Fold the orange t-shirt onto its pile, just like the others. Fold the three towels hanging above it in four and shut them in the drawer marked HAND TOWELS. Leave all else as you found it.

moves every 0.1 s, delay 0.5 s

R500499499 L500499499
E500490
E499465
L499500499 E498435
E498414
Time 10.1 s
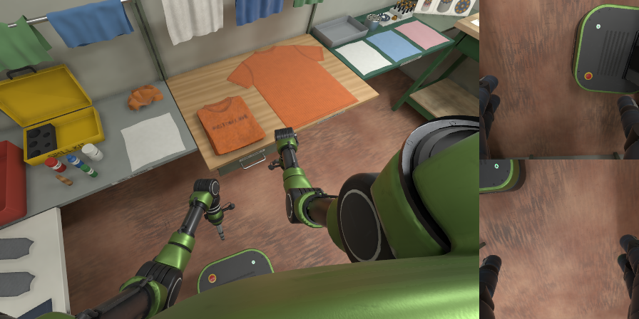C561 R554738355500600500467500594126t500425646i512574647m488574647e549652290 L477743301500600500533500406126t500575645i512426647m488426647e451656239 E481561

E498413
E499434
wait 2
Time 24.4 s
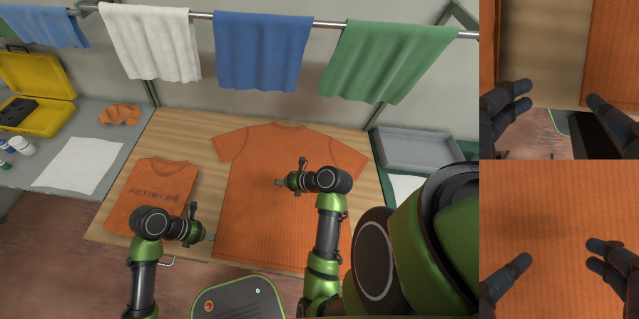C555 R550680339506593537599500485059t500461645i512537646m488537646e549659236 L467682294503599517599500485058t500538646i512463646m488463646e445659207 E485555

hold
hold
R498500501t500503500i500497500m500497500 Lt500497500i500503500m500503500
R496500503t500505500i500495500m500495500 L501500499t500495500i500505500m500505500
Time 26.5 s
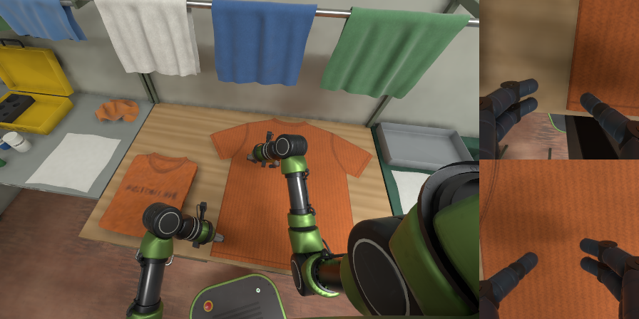C555 R524679367506594534599500484046t500468645i512531647m488531647e550659266 L475683292501599512599500485046t500532645i512469646m488469646e443659209 E485555

R467503534497500501500 L510504497498500500500
R468504533497500501500 L510503497498500500500
R468504533497500501500 L510503497497500500500
R468505532496499501500 L509503498
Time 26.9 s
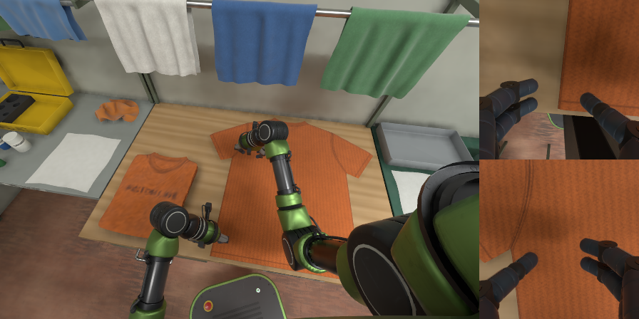C555 R511681380505595530599500484046t500468645i512531647m488531647e545656281 L478684291501600509599500485046t500532645i512469646m488469646e443659210 E485555

R469506531496499501500 L509503498498500501500
R470506530496500501500 L509503498498500501500
R472507528496500501500 L509503497498500500500
R476506525496500502500 L508502497498500500500
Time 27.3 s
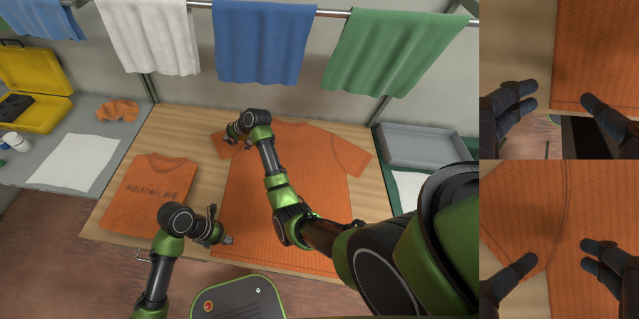C555 R501682391505596527599500484046t500468645i512531647m488531647e539650295 L481686291501600506599500485046t500532645i512469646m488469646e442659212 E485555

R479505520496500502500 L507502497
R484504516497500501500 L506501498499501500500
R487503512498500501500 L505501499
R491502508 L503501499499500500500
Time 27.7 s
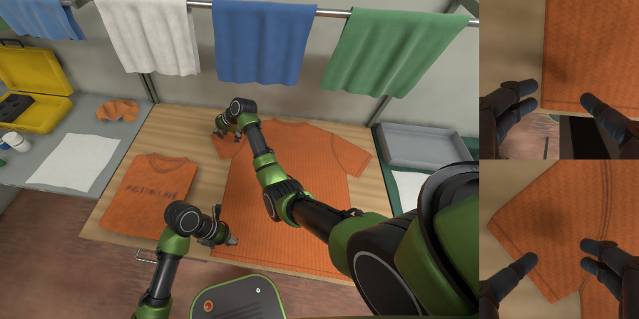C555 R489685402504598521599499485046t500468645i512531647m488531647e532640308 L484687290500600503599500485046t500532645i512469646m488469646e442660213 E485555

R495501505499500500500 L502500499
hold
hold
hold
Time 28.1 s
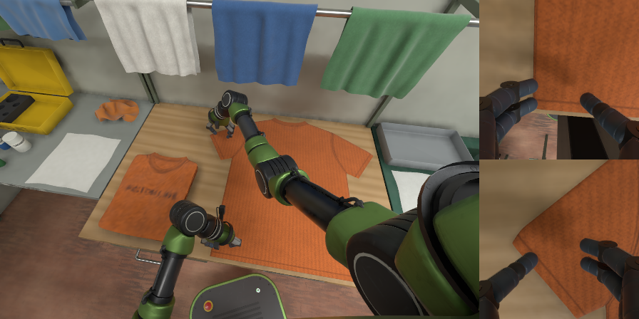C555 R480688412503599515599500484046t500468645i512531647m488531647e527627319 L487688289500600501599500485046t500532645i512469646m488469646e442660214 E485555

hold
hold
R500499499 L500501499
R500502499 L500503499
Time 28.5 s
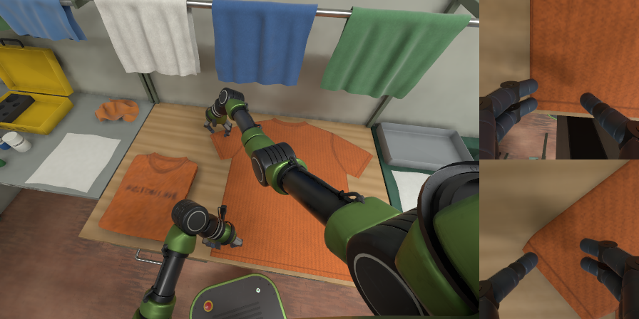C555 R478688414502599513599500484046t500468645i512531647m488531647e525621324 L488688289500600500599500485046t500532645i512469646m488469646e442660215 E485555

R500505499 L500506498
R500508499499500499500 L500508498
R500509499499500498500 L500510498
R499508500499500498500 L500510498
R500508499 L499509498500501499500
R500506499 L499507498
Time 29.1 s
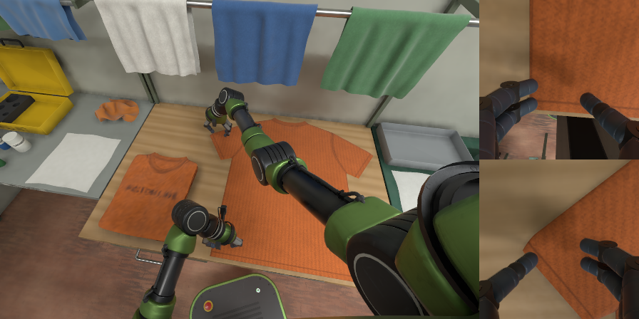C555 R478689414502599513599500484046t500468645i512531647m488531647e525621324 L488689289500600500599500485046t500532645i512469646m488469646e442660215 E485555

R501504499 L500505499
R501503499 L501503499
R501502499 L501503500
L500503500
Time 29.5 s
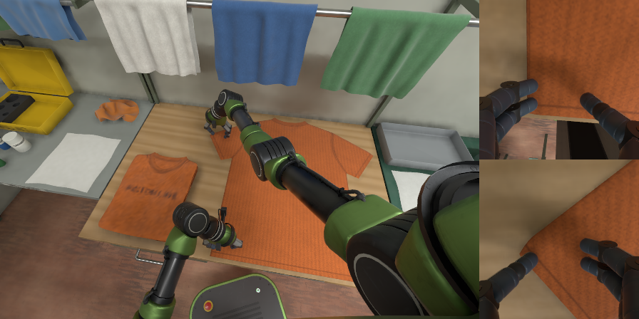C555 R477692414504599512599498484046t500468645i512531647m488531647e523617326 L488692289500600500599500485046t500532645i512469646m488469646e442660214 E485555

L500503500
Rt500500501
Lt500500501
Lm500500501
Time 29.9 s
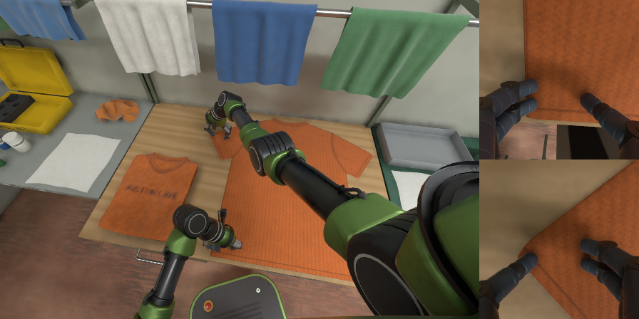C555 R477694415505599512599497484046t500468645i512531647m488531646e523615328 L488694289501600500599499484046t500532645i512469646m488469646e442660213 E485555

R501503499 L500502499i500501501
hold
L500502500
Rm500500501 Lt500501500m500501500
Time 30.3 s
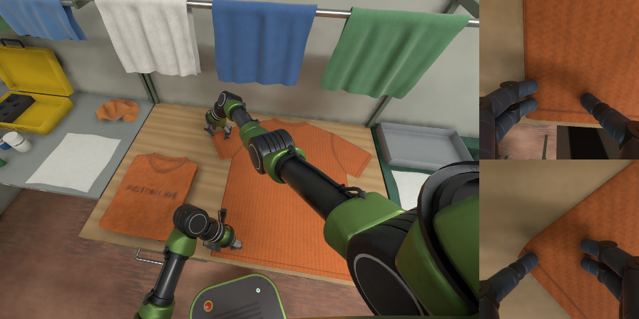C555 R477694415505599512599497484046t500468645i512531647m488531646e522614329 L488694289501600500599500484046t500532645i512469646m488469646e442660213 E485555

Rt500499500
hold
Rt500501500 Lt500499500
R502502498t500505499i500497499m500497499 L501502499t500495499i500504499m500503499
R503502498t500510498i500493499m500493499 L502502499t500490498i500507499m500507499
Rt500516495i500488497m500487497 L502502499t500483495i500513497m500513497
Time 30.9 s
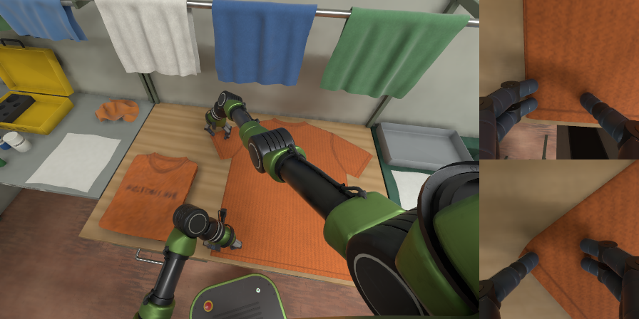C555 R477694416504599512599498485046t500468646i512531647m488531647e522613329 L488694289501600500599500484046t500532646i512469647m488469647e442660214 E485555

R503502497t500522493i500483496m500482496 L502501499t500478492i500518495m500518495
R503502497i500485496m500484496 L503501498t500482494i500516496m500516496
R503501497t500510497i500490498m500489498 L503501498t500490497i500510498m500510498
R503500498500500500500t500501501i500496500m500495500 Lt500499502i500503501m500503501
R503500498t500497503i500500502m500499502 L502501499t500502503m500500502
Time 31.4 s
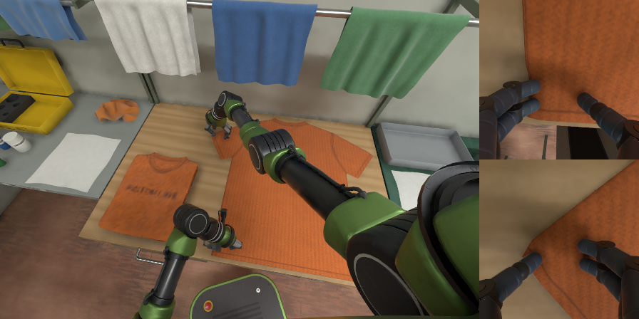C555 R478694415505599512599497484036t500475644i512527646m488528646e523614329 L488694289501600500599499484036t500526644i512473646m488473646e442660213 E485555

R503501498t500494504i500503502m500502502 L502502499t500504503i500498502m500498502
R503501498t500490506i500507504m500508504 L503502499t500509505i500494503m500494503
R504502498t500488505m500509504 Lt500511505i500493503m500492503
Rt500492503m500508504 L503503499t500508504m500494503
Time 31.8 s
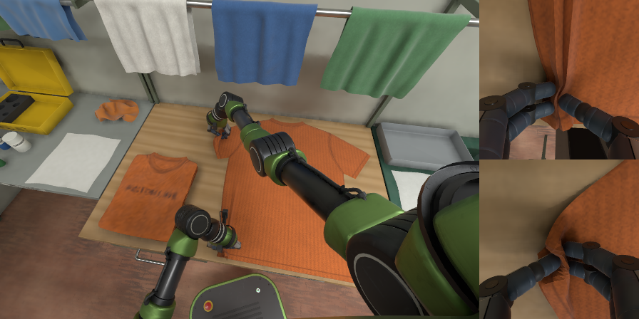C555 R478695415505599512599497484003t500493638i512512642m488513642e523615327 L489695288500600500599499484003t500508639i512488642m488488642e441660213 E485555

R504504498t500500501i500498500m500501502 L502503499t500501501i500499501m500499501
R503504498t500507498i500494498m500497500 L502503499t500495498i500504499m500504499
R504504498t500514495i500489496m500492498 L502503499t500488495i500510497m500510497
R504503497t500519491i500485494m500487495 L503503499t500482491i500515494m500516494
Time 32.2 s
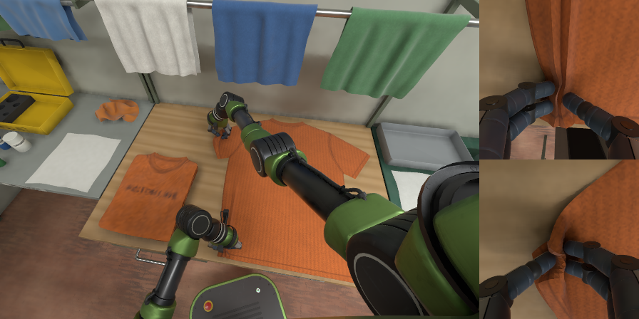C555 R479695415505599512599497484008t500488643i512514645m488512643e524616328 L490695289501600500599499484008t500512642i512487644m488487644e442660213 E485555

R503502497t500517492i500486495m500487496 L503501499t500483491i500515494m500515494
R502501497i500488496m500489497 L503501499t500485493i500513495m500513495
R502501498t500513493i500488495m500489496 Li500513495
R503502497t500514493i500488495m500489496 L503502498
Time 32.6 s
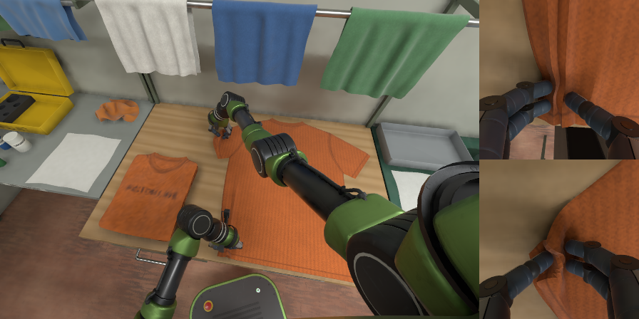C555 R480695415505599512599497484009t500487644i512514646m488513645e524616328 L491695289501600500599499484011t500513643i512485645m488486645e442660214 E485555

R503502498t500515492 Li500514495m500513495
R503502498 L503502499
R503502498m500489495 L502502499
R502503498i500488494 Lt500485492m500514494
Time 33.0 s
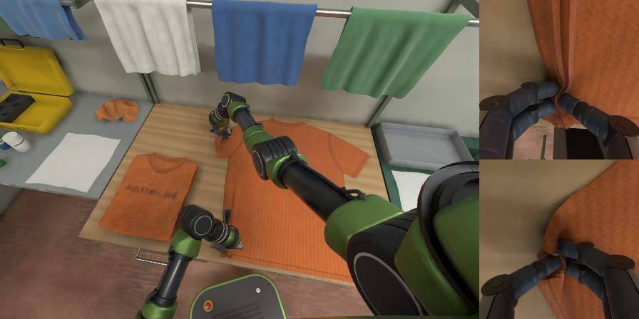C555 R481695415505599512599497484000t500494641i512507644m488507643e525618326 L492695288500600500599499484000t500507641i512490644m488491644e441660214 E485555

Li500514494
hold
Rm500489496
hold
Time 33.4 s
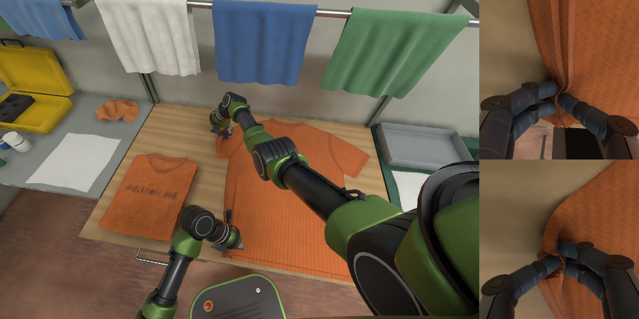C555 R482695415505599512599497484000t500494641i512507644m488506643e525619326 L492695288501600500599499484000t500507641i512490644m488491644e442660214 E485555

hold
R502501498501500500500
R503499497502500499500 L501501499
R505496497504500499500 L501500499
R506491497506500499500 L502498499
R508485497508500499500 L503495498
R509480496510500499500i500487494 L504493498i500514494
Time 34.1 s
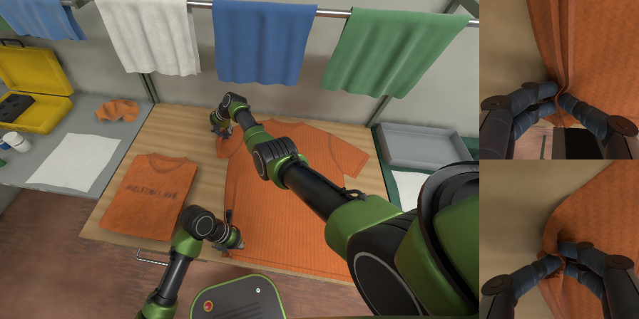C555 R482695415505599512599497484000t500494641i512507644m488506643e525619327 L493695288501600500599499484000t500507641i512490644m488491644e442660214 E485555

R512477495512500498500 L505491498
R515474494514499498500 L505490498500499500500i500514494
R518472494515499498500 L506489498
R521471494516500498500 L507488498
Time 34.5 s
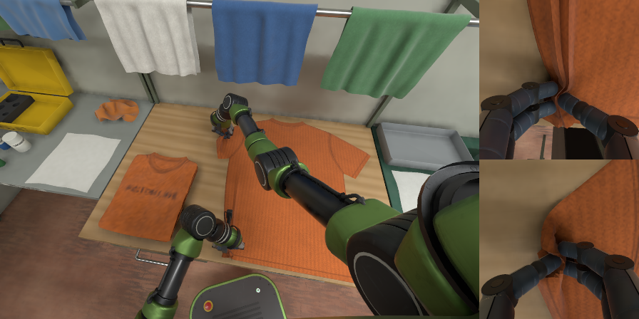C555 R483693414506598517599497484000t500494641i512507644m488506643e527624322 L493694288501600500599499484000t500507641i512490644m488491644e441660214 E485555

R523472494515500498500 L508489498500500501500t500484492
R524474494513500499500 L508490498
R526477494511500500500 L509491498
R527480494510500500500 L509491498m500514494
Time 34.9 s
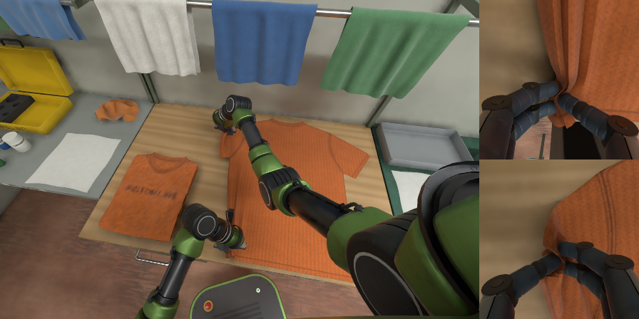C555 R488685413507595532599498484000t500494641i512507644m488506643e530635313 L494691288501600500599499484000t500507641i512491644m488491644e442660215 E485555

R528481494509500501500 L510492498500500501500
R530482494508500501500 L510492498501500503500
R532483494508500503500 L511493497501500504500
R534484493507500503500 L512493497501500505500i500515494
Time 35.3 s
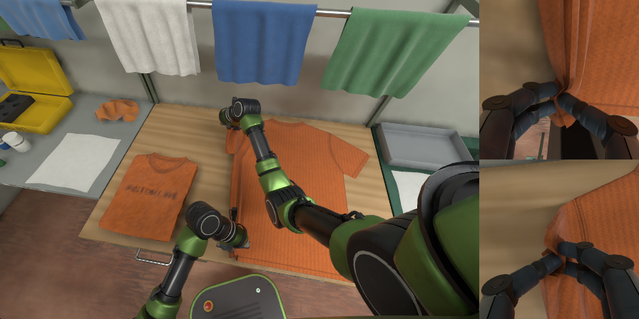C555 R495676412508588546599499484000t500494641i512507644m488506643e535644303 L497688287500600500599500485000t500507641i512491644m488491644e442660217 E485555

R535486493507501504500 L512493497501500506500
R535488493506501505500 L512494497501500506500
R536492493504501506500 L512496497501500506500i500515493
R536493494503500506500 L512497497501500506500m500515494
